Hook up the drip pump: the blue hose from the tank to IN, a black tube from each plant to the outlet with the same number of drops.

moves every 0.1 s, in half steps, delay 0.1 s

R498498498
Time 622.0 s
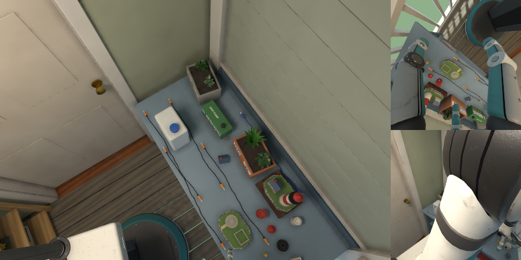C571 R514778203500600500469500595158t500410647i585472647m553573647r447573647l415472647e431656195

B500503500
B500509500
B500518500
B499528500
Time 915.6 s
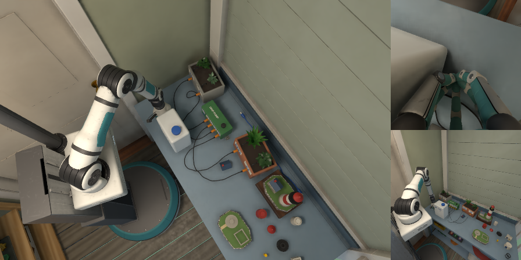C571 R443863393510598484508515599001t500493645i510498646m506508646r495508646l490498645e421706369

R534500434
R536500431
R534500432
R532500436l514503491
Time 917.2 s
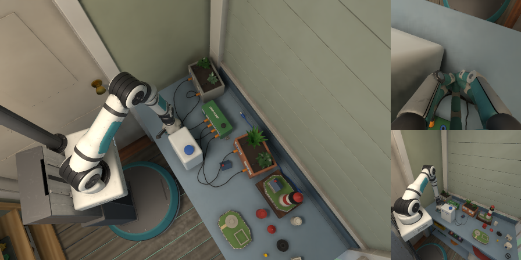C571 R456860370509598485508514599002t500492645i510498646m506508646r495507646l490497646e433700358

R497472504502498498500m491488491
R496444514507500495500t500501498i492502495m495493494r504494494l508502495
R507426533513516492500t500490501i505497499m503504499r496505499l495498499
R523422548518534488500t500483502i515495501m510512501r490513501l486495501
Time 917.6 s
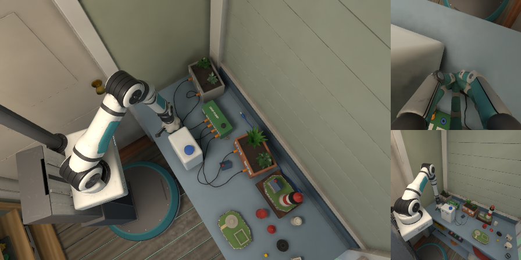C571 R456852373511599488510511599003t500491645i510497646m506508646r495507646l490497646e429692355

R544428561522546489500t500484502i515495501m510512501r490513501l485496501
R559438567524554489500
R576448564523558491500t500496500l494498501
R585458555525558492500i502499500m501502500r499502500l499499500
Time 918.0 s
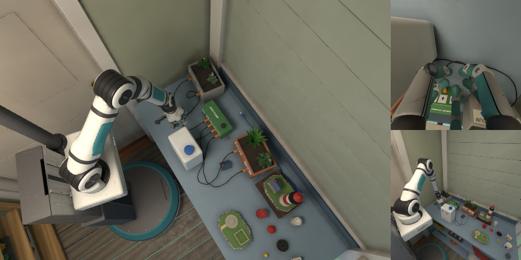C571 R467838387518598499545493589034t500474647i524492647m515520647r485520646l476493646e427685350

R595472540525558494500
R601482531525560498500m499501500
R603488525525560498500
R606490521525560498500
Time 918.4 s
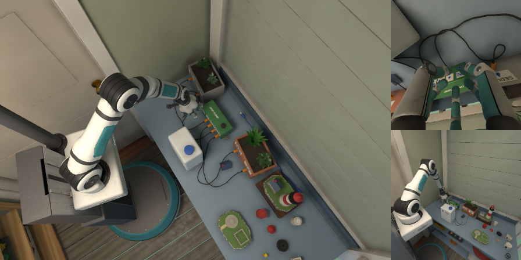C571 R486833396522597507575479562036t500474647i525492646m516521647r485521646l475492646e432688348

R606488521525558498500
R608488522527558498500
R609492518528558500500
R611498512530558500500
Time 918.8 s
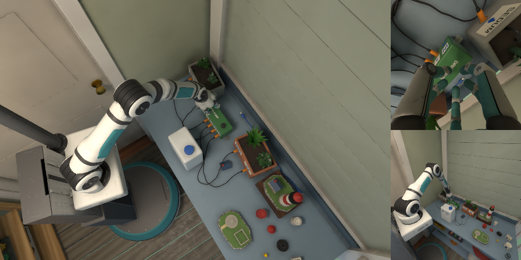C571 R513831402528595515595470512036t500474647i525492646m515521647r485521646l475492646e443698346

R609508500528558500500
R607520487528558502500
R599532474528556504500
R590540465525552506500
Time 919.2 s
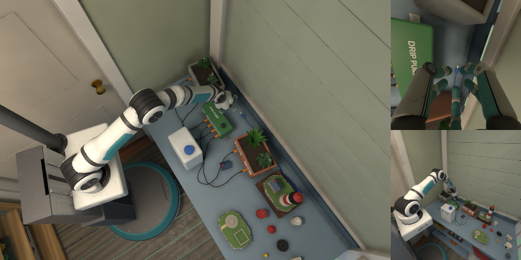C571 R537834402534592520590475464036t500474647i525492646m515521647r485521646l475492646e453712343

R575546470523546505500
R557548480520536505500
R538544491512520500500
R522536501
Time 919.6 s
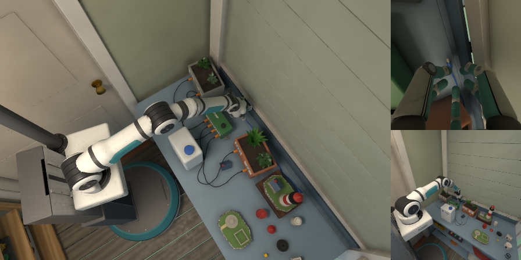C571 R553844397537590523574487434036t500474647i525492646m515521647r485521646l475492646e459728340

R508518503
R500504500500500498500
hold
hold
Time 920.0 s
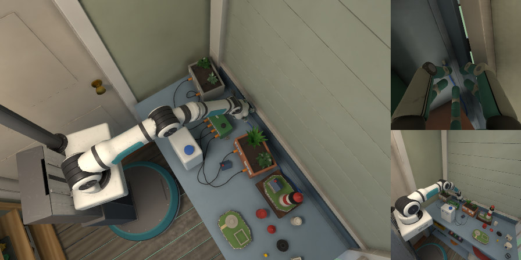C571 R555848398538589524573486433036t500474647i525492646m515521647r485521646l475492646e460732340

R494512499500500502500
R492528503497500506500
R493538503495500509500
R498540500495500509500
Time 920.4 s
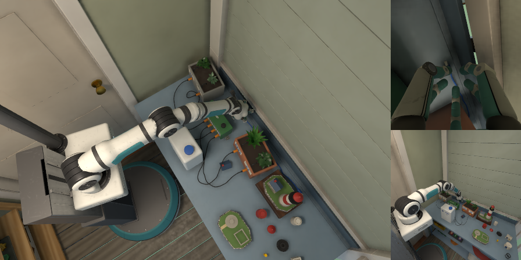C571 R554852398536591522574487433036t500474647i525492646m515521647r485521646l475492646e459739341

R498538498495500507500
R500532498497500506500
R498524498
R499518496
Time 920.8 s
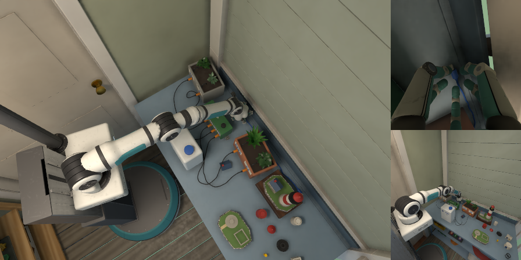C571 R554861399531593519574489434036t500474647i525492646m515521647r485521646l475492646e459752341

R498510498
R496508497
R498504498
R498502498
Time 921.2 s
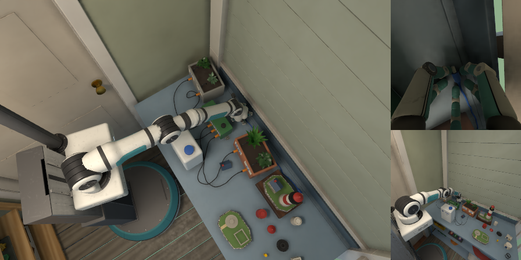C571 R554864399531593520574489434036t500474647i525492646m515521647r485521646l475492646e458756340

hold
hold
R497498495l499500500
hold
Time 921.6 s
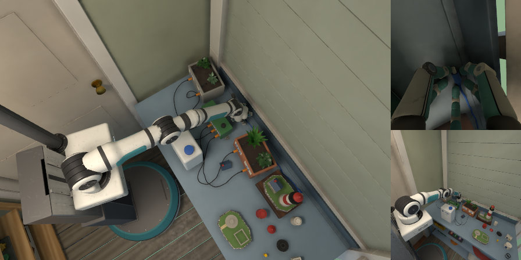C571 R554864399531593520574489434036t500474647i525492646m515521647r485521646l476492646e458756340

R498498498t500503500i497501500m498497500r502498500l502501500
R498500498t500505500i496502500m497496500r503497500l503501500
R498502498i496502500m497496500l503501501
Rt500505500i495502500m497495500r502496500l503501501
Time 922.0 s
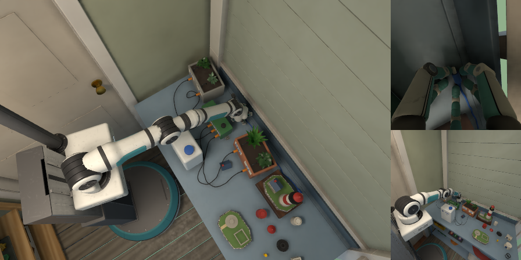C571 R554865399531593519574489434030t500477647i523493647m513519647r486519646l478493646e458758340

R498500498t500505500i495501500m497495500r502496500l503501501
R498502498t500505500i495501500m497495500r502496500l503501501
Rt500503500i495501500m500499499r503496500l504501500
R496504497t500499500i500500499m500500499r504496500l504501501
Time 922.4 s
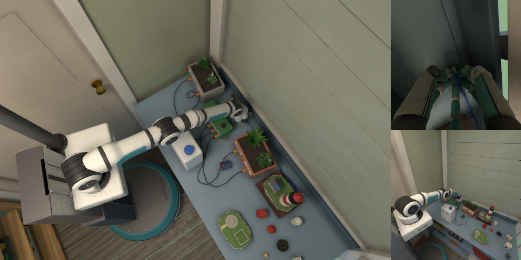C571 R555865399531593520574489434023t500481647i519494647m512516648r488516647l483494646e458759340

Rt500499499i500500499r503498500l505501500
Rr501500499l505502500
R498504498l505502500
Rl505502500
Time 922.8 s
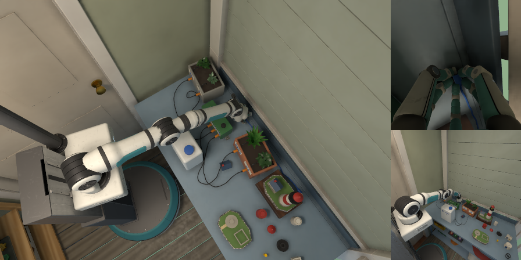C571 R555865399531593520574489434023t500480646i520494647m513516647r489515647l488496647e457760340

Rl505502500
Rt500502500i496501499m497497498r502497499l503501498
hold
hold
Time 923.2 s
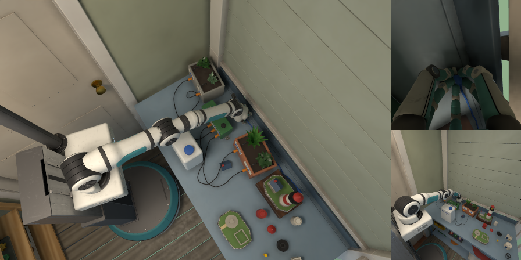C571 R555865399531593520574489434023t500481646i520495647m513516647r489515646l490497647e457761340

Rt500501499
Rt500504497i492501496m494494496r505495496l507502495
Rt500506497i489502495m492491495r507492495l510503494
R497498495t500507497i489503494r507492495
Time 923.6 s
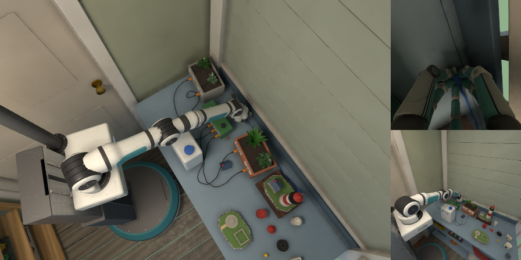C571 R555865399531593520574489434021t500481646i519495647m512515646r489514646l491497646e457761340

R495492495t500506497
R496486497500500498500i490502495m493493495
R496478499501500496500r507492495
R494470499503500494500t500506497i491500496
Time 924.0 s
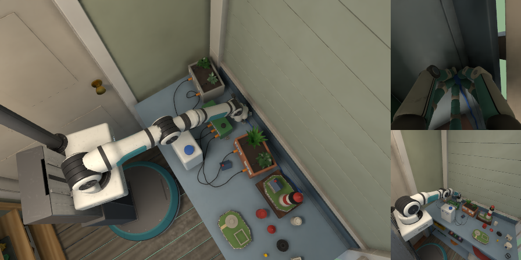C571 R555863399532593520574488434020t500482646i517496646m512513646r489514646l491497646e458754341

R494466499505500495500
R496464501505500495500m493495496
R493462503503500494500
R493470503503500494500
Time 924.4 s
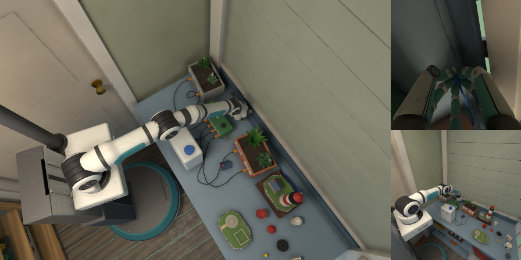C571 R554856400536590522573487433019t500482646i517496646m512513646r489513646l491497646e459741342

R496484499
Ri491499496m492496496r508492494l508503495
hold
hold
hold
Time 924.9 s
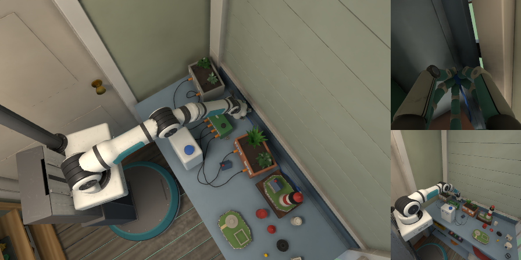C571 R554854400537590523573487433019t500482646i517496646m512513646r489513646l491497646e459739342

R498490500
R496480501500500498500t500507496i491498496
R493464507503500496500
R490448513
R487428518503500496500
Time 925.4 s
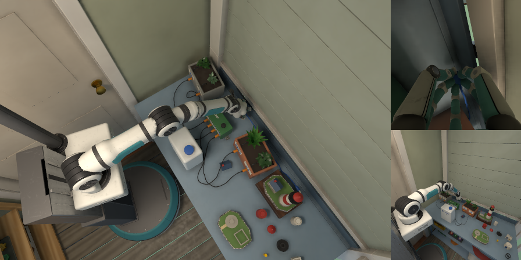C571 R553851401539589524573486433019t500482646i517496646m512513646r489513646l491497646e459735342

R485414522503500494500
R482404524503500494500
R482402524503500494500i491497496m492497496r508491493
R484402524505500495500
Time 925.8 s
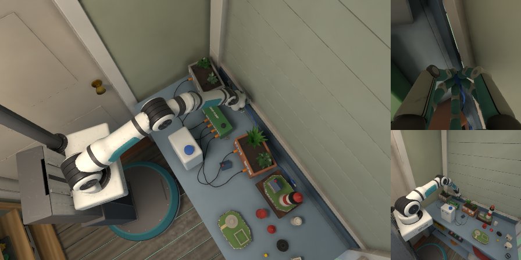C571 R550830407542587526572485433019t500482646i517496646m512513646r489513646l491497646e454715344

R485402522
R485402522503500496500
R485402522
R483402522502500498500
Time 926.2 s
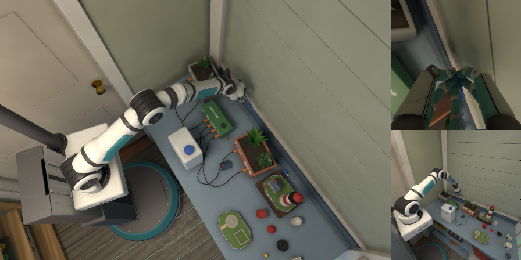C571 R547809413545585528572484432019t500482646i517495646m512513646r489513646l491497646e447701343

R483400520502500498500
R485402518501500496500i491497496m491498497r509492493l508503496
R485400518501500496500
R485400518502500498500
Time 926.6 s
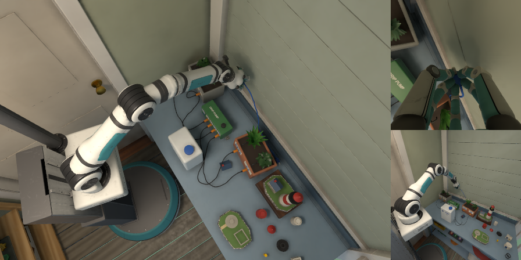C571 R544788418547583529572483432019t500482646i517495646m511514646r489513646l491497646e441690342

R486400516502500498500
R486400514
R486398512500500498500
R484400512
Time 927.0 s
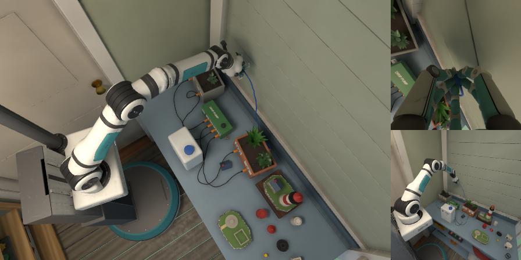C571 R541766422548582530571483432019t500482646i517495646m511514646r489513646l491497646e435683340

R484400510
R485398508502500498500
R483398506
R479398503500500500500
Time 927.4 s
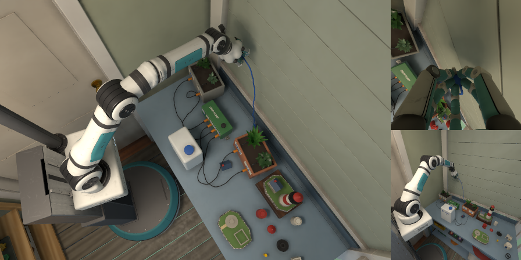C571 R538745425549582530571483432019t500482645i517495646m511514646r489513646l491497646e431678338

R478400501
R476408499t499507496r510491493
R472416498
R468428495t499509495i489497495m490496495r512489491l510503494
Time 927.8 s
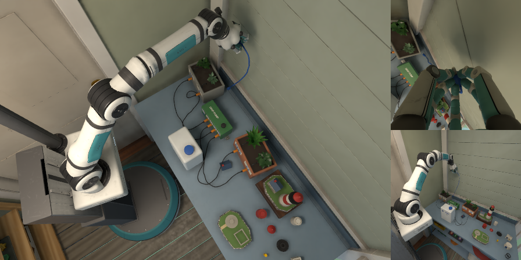C571 R533724425549582530571483432019t500482645i517495646m511514646r489513646l491497646e427674336

R467438493t499509495
R467450493t499509495
R471460494t499509496m490497496
R477472493
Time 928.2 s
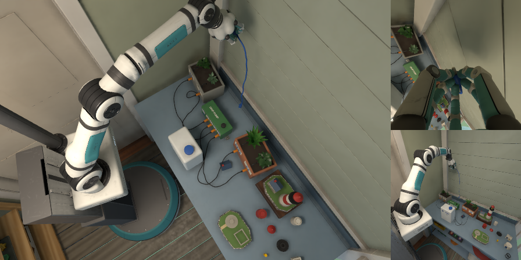C571 R527713425549582530571482432019t500482645i517495646m511514646r489513646l491497646e423671335

R481478493
R484484496
R488486496
hold
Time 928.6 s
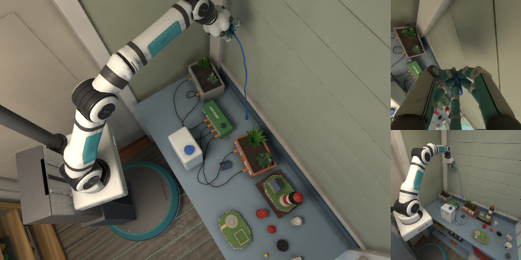C571 R522708425549582530571483432019t500482646i517495646m511514646r489513646l491497646e420668333

hold
hold
hold
hold
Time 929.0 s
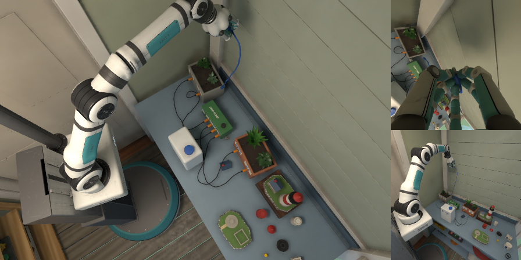C571 R522707425549582530571483432019t500482646i517495646m511514646r489513646l491497646e420668333

R497498493
hold
hold
hold
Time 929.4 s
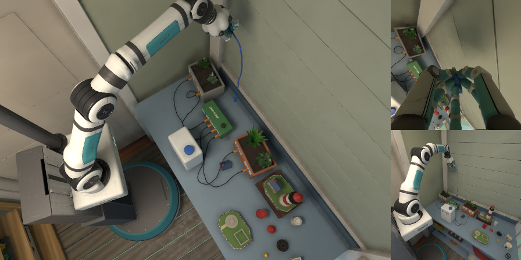C571 R522707424549582530571483432019t500482646i517495646m511514646r489513646l491497646e420668333

hold
hold
hold
hold
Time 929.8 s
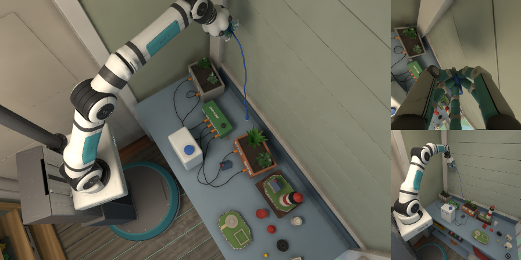C571 R522707424549582530571483432019t500482646i517495646m511514646r489513646l491497646e420668333

hold
hold
hold
hold
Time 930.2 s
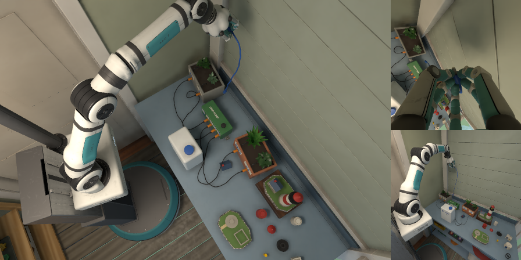C571 R522707424549582530571483432019t500482646i517495646m511514646r489513646l491497646e420668333

hold
hold
hold
hold
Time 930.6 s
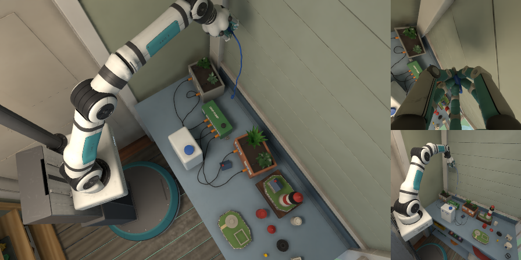C571 R522707424549582530571483432019t500482646i517495646m511514646r489513646l491497646e420668333

hold
hold
hold
hold
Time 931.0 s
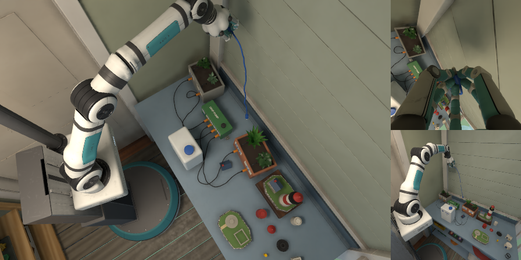C571 R522707424549582530571483432019t500482646i517495646m511514646r489513646l491497646e420668333

hold
hold
hold
hold
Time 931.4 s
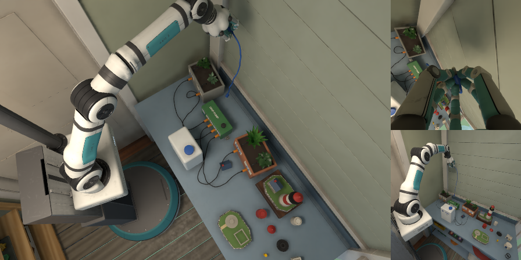C571 R522707424549582530571483432019t500482646i517495646m511514646r489513646l491497646e420668333

hold
hold
hold
hold
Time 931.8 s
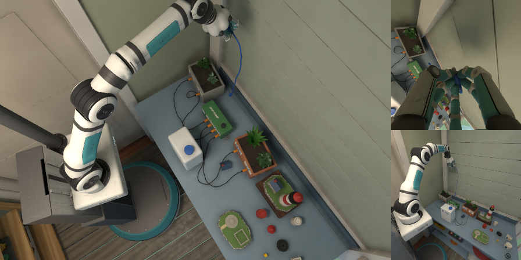C571 R522707424549582530571483432019t500482646i517495646m511514646r489513646l491497646e420668333

hold
hold
hold
hold
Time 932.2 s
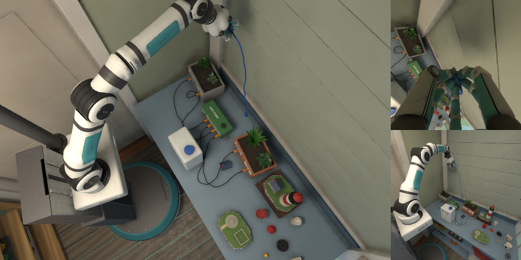C571 R522707424549582530571483432019t500482646i517495646m511514646r489513646l491497646e420668333

hold
hold
hold
hold
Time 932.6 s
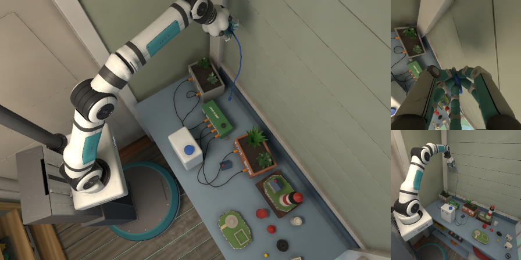C571 R522707424549582530571483432019t500482646i517495646m511514646r489513646l491497646e420668333

hold
hold
hold
hold
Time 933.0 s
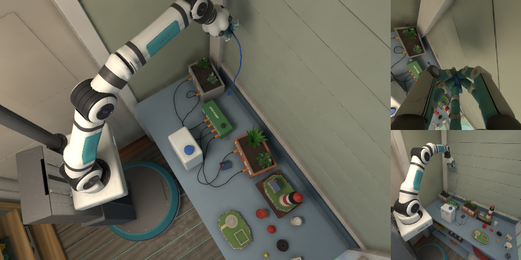C571 R522707424549582530571483432019t500482646i517495646m511514646r489513646l491497646e420668333

hold
hold
hold
hold
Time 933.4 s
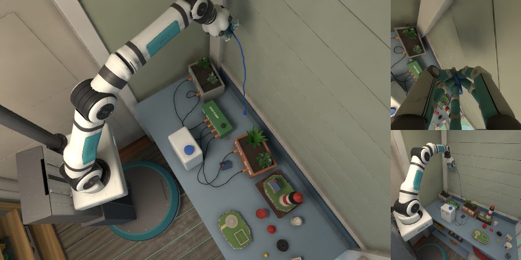C571 R522707424549582530571483432019t500482646i517495646m511514646r489513646l491497646e420668333

hold
hold
hold
hold
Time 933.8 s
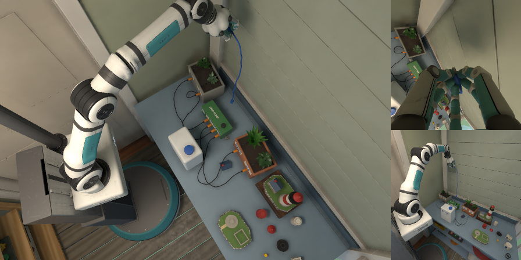C571 R522707424549582530571483432019t500482646i517495646m511514646r489513646l491497646e420668333

hold
hold
hold
hold
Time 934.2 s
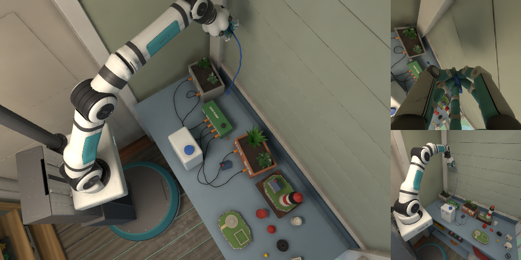C571 R522707424549582530571483432019t500482646i517495646m511514646r489513646l491497646e420668333

hold
B495500500
B485502500
B471504500
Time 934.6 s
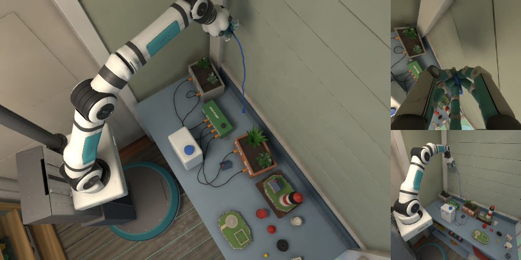C571 R522708424549582530571483432019t500482646i517495646m511514646r489513646l491497646e417668332

B458506500
B449507500
B443508500
B440508500
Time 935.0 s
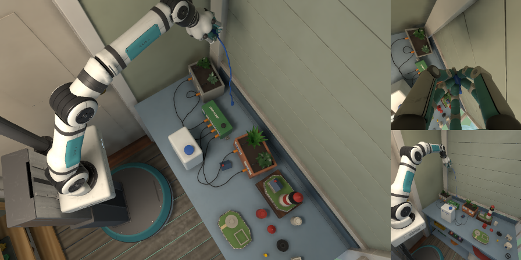C571 R501707420549582530571482432019t500482646i517495646m511514646r489513646l491497646e396667328

B441508500
B446507500
B453506500
B463505500
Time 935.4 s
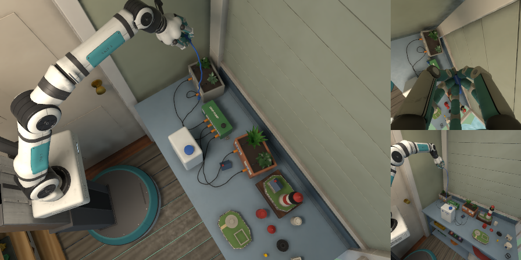C571 R476707416549582530571482432019t500482646i517495646m511514646r489513646l491497646e373668324

B475504501
B489502501
hold
hold
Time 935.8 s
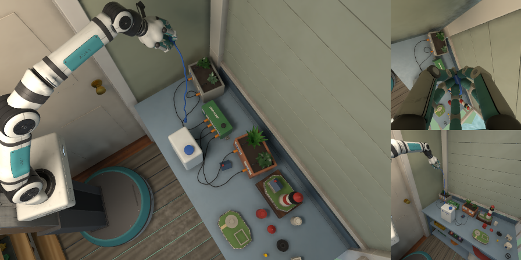C571 R466707414549582530571482432019t500482646i517495646m511514646r489513646l491497646e366668323

hold
Rt499509495i489496495r513489490l509503494
hold
hold
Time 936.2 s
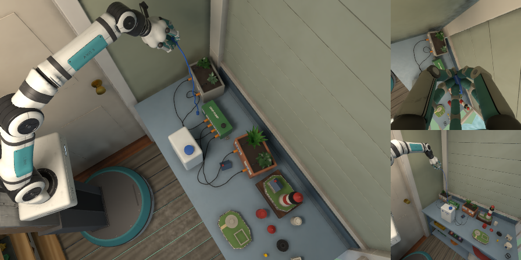C571 R468708414549582530571483432019t500482646i517495646m511514646r489513646l491497646e366668323

R499498496
hold
hold
hold
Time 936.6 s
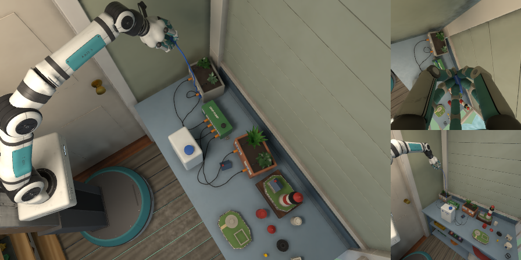C571 R468708414549582530571483432019t500482646i517495646m511514646r489513646l491497646e366668323

hold
hold
hold
hold
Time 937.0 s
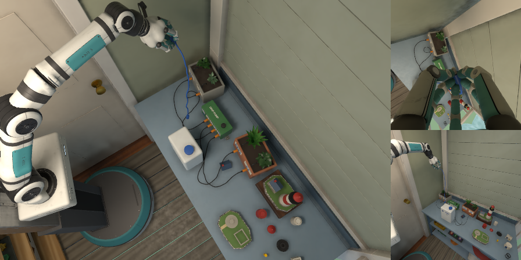C571 R468707414549582530571483432019t500482646i517495646m511514646r489513646l491497646e366668323

hold
hold
hold
hold
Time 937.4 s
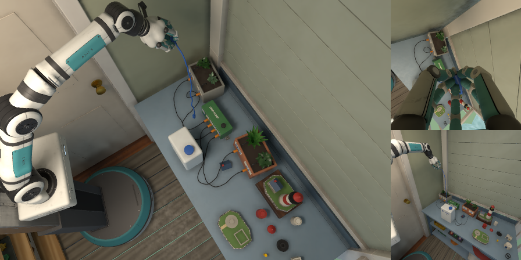C571 R468707414549582530571483432019t500482646i517495646m511514646r489513646l491497646e366668323

hold
hold
hold
hold
